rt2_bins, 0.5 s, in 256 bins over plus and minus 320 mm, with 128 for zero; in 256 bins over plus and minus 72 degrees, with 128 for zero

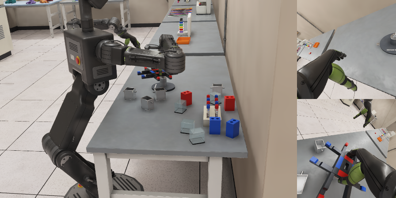R 360 -124 1019, -1 0 -100, 21 98 0, 77, tips 15 5 125, 24 96 125, 6 97 126, -10 42 56, -22 42 51. L 423 276 1050, 0 0 -100, -100 0 0, 96, tips 15 12 123, 21 -106 124, 4 -106 125, -13 -107 122, -28 -104 102. Base. Camera -639 -1641 1606, 48 79 -38, 84 -54 -5

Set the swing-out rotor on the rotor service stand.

0 163 166 127 127 128 95 90 128 128 128 128 128 128 128 128 128 128 128 128 128 128 128 128 128 127 128 128 128 0 128 128 128 128 128 128 128 128 128 128 128 128 128 128 128 128 128 128
